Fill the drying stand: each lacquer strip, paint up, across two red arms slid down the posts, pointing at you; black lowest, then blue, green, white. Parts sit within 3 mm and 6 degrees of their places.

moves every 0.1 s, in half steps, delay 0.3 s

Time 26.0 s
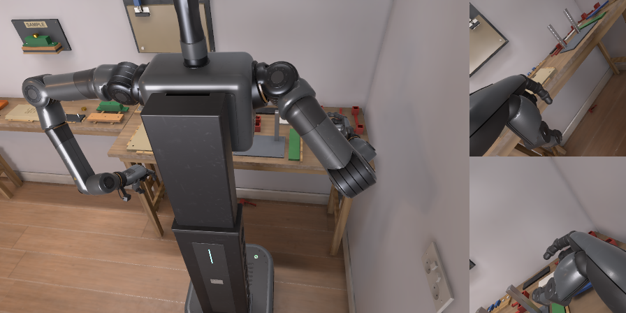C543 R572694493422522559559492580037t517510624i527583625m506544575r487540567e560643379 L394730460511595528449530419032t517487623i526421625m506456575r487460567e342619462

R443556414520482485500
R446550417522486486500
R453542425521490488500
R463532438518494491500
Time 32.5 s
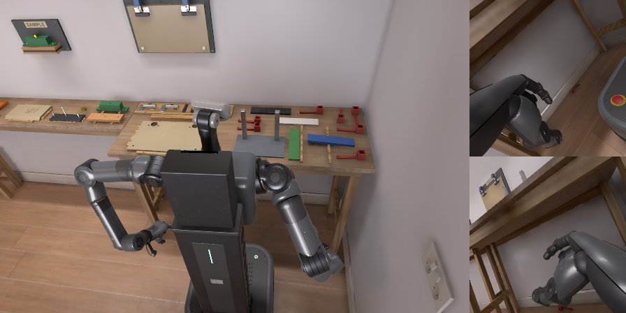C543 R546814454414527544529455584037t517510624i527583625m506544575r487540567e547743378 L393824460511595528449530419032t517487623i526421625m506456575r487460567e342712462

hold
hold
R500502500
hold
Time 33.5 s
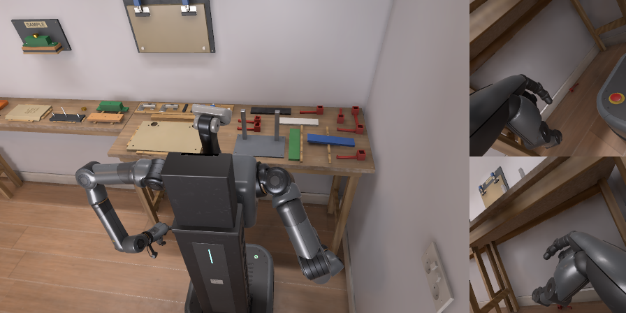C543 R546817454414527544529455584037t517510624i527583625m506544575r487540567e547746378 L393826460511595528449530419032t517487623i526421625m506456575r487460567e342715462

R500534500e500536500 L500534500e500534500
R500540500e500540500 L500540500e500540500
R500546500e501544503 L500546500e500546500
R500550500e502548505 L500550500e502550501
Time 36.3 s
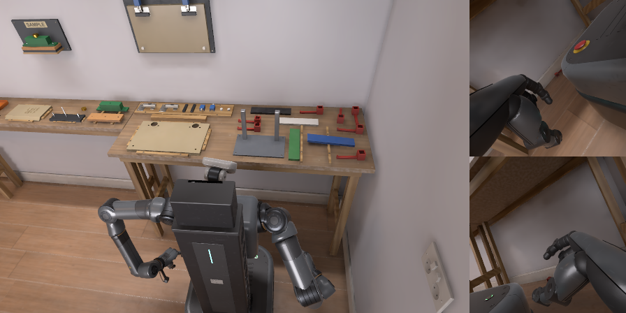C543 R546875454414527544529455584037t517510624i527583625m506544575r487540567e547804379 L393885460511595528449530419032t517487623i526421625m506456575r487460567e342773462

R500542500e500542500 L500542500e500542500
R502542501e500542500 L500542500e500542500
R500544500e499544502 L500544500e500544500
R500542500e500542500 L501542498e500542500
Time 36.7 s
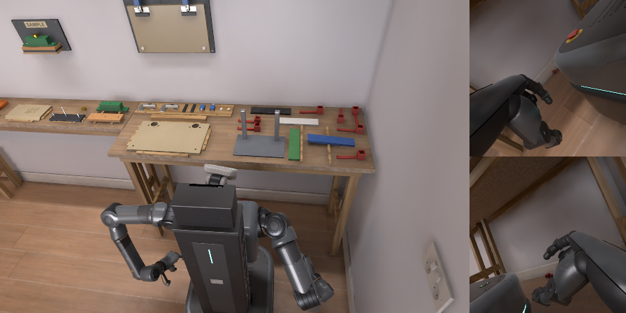C543 R546884454414527544529455584037t517510624i527583625m506544575r487540567e547813378 L393894460511595528449530419032t517487623i526421625m506456575r487460567e342782462

R500540500e500540500 L500540500e500542500
R500538500e501538498 L500538500e500538500
R500540500e500540500 L500540500e500540500
R500540500e500540500 L500540500e500540500
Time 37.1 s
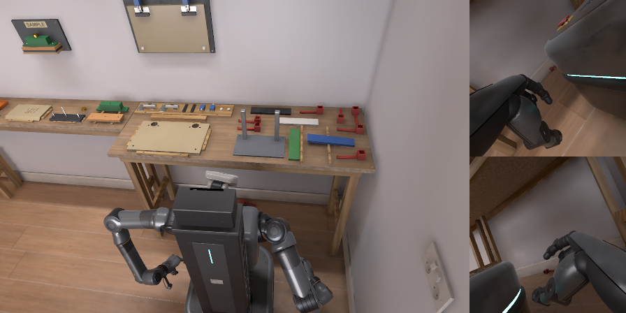C543 R546893454414527544529455584037t517510624i527583625m506544575r487540567e547822379 L393903460511595528449530419032t517487623i526421625m506456575r487460567e342791462

R500540500e500540500 L500540500e500540500
R500542500e500542500 L500542500e500542500
R500538500e501540498 L500538500e500538500
R500534500e500536496 L500532500e498534499
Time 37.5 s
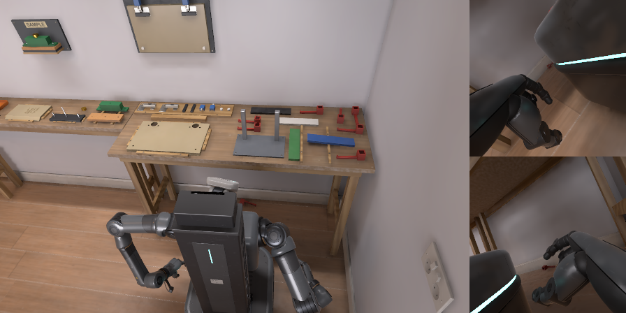C543 R546903454414527544529455584037t517510624i527583625m506544575r487540567e547833378 L393913460511595528449530419032t517487623i526421625m506456575r487460567e342802462

R500526500e499530493 L500526500e498526499
R500520500e499522497 L500520500e498520499
R500512500e500512500 L500512500
R500506500 L500506500
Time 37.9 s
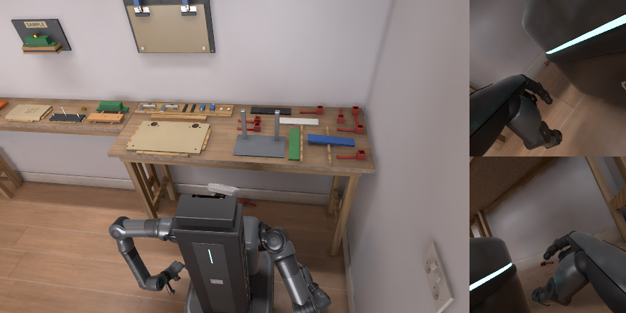C543 R546910454414527544529455584037t517510624i527583625m506544575r487540567e547839378 L393920460511595528449530419032t517487623i526421625m506456575r487460567e342808462

hold
hold
R500502500
L500502500
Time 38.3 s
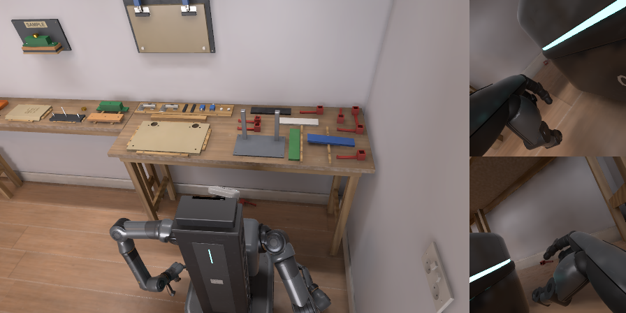C543 R546912454414527544529455584037t517510624i527583625m506544575r487540567e547842377 L393922460511595528449530419032t517487623i526421625m506456575r487460567e342811462

hold
B507500500
B520500500
B531500500
B531500500
B519500500
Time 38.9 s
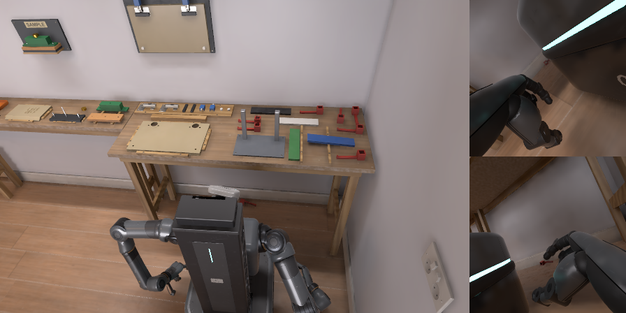C543 R546912456414527544529455584037t517510624i527583625m506544575r487540567e547842378 L394922462511595529449530419032t517487623i526421625m506456575r487460567e342811463

hold
hold
hold
hold
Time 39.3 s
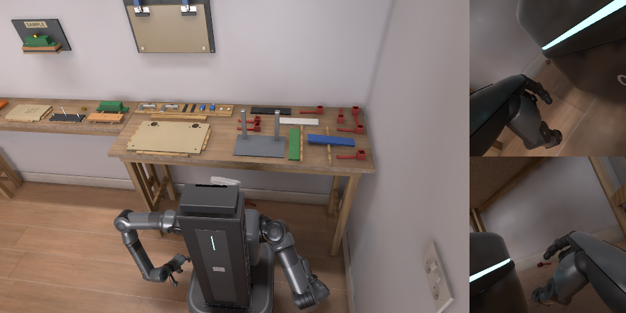C543 R547912467414527544529455584037t517510624i527583625m506544575r487540567e549842390 L395922472511595528449529419032t517487623i526421625m506456575r487460567e343811475

R501500503 L500500500
R502506514496498494500
R501512531493496488500
R501518554489494482500
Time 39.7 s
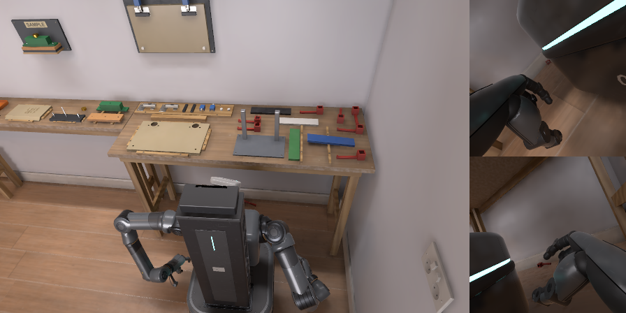C543 R547912466414527544529455584037t517510624i527583625m506544575r487540567e549842390 L395922472511595528449530419032t517487623i526421625m506456575r487460567e343811474

R506526573485494475500
R504530595480492467500
R500532608479490459500
R496530617482488454500
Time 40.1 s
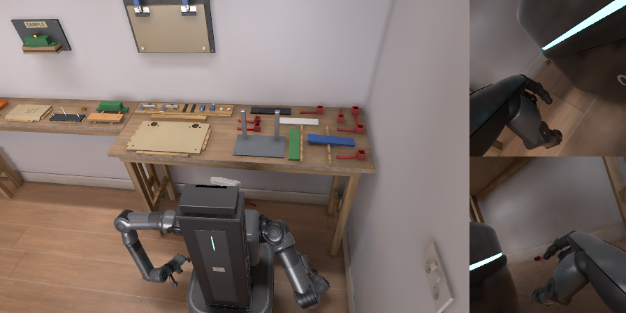C543 R548916475416539539522458588037t517510624i527583625m506544575r487540567e551843391 L395922472511595528449530419032t517487623i526421625m506456575r487460567e343811474

R491524619486490454500
R484516620492490452500
R477508620499490451500e544518567
R472500617505492452500e540518571
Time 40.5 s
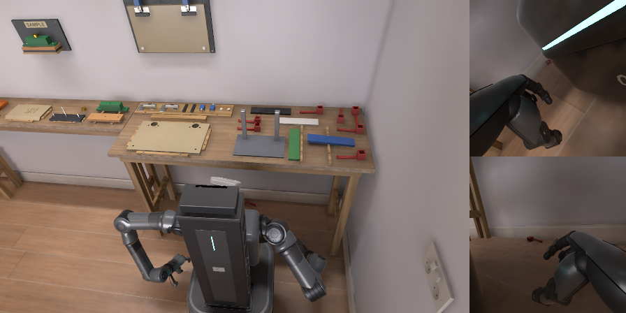C543 R548924502432570523501469595037t517510624i527583625m506544575r487540567e564846403 L395922472511595528449530419032t517487623i526421625m506456575r487460567e343811474

R465492614510492454500e542512579
R455486611517490455500e541508587
R448484606521488455500e538504597
R437488601523486456500
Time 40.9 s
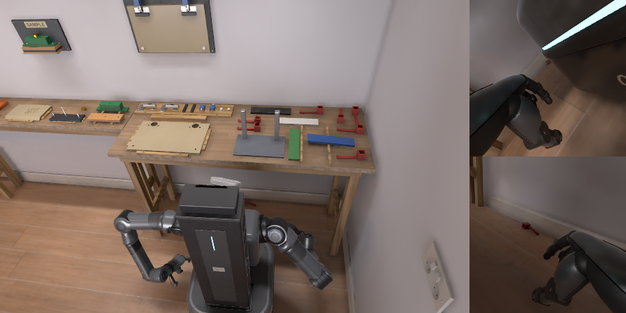C543 R544926524456587520485470594037t517510624i527583625m506544575r487540567e571849414 L395922472511595528449530419032t517487623i526421625m506456575r487460567e343811474

R427490594522484457500
R419494588524484458500e529476650
R419500579523484460500
R404506572522482462500
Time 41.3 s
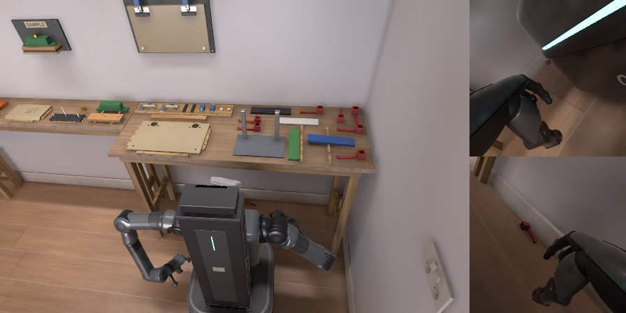C543 R532923548484594531465465587037t517510624i527583625m506544575r487540567e580850436 L395922472511595528449530419032t517487623i526421625m506456575r487460567e343811474

R401506566522480462500
R394510561524480463500e434532589
R392512556525480465500e423532579
R395512550523482469500e416532567
